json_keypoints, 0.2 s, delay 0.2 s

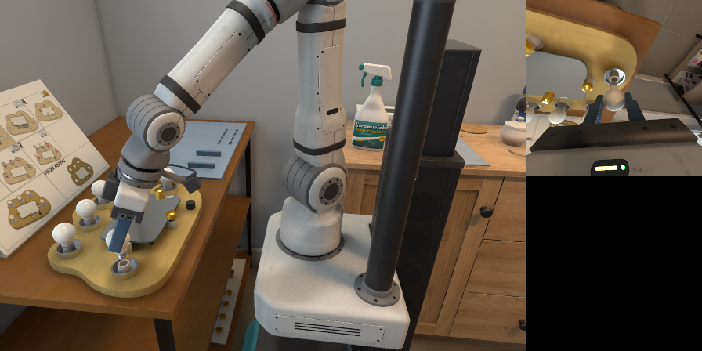R 400 236 878, 39 14 -91, -34 94 0, 38. Base. Camera 81 702 1261, 12 -88 -46, -99 -13 0
{"arm": {"points": [353.7, 219.4, 987.4, 410.2, 209.2, 878.1, 390.5, 263.7, 878.2]}, "base": [0.0, 0.0, 0.000]}

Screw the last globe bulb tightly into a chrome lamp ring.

{"arm": {"points": [353.8, 220.3, 981.5, 408.7, 214.9, 872.2, 392.4, 259.9, 872.3]}, "base": [0.2, 0.1, 0.000]}
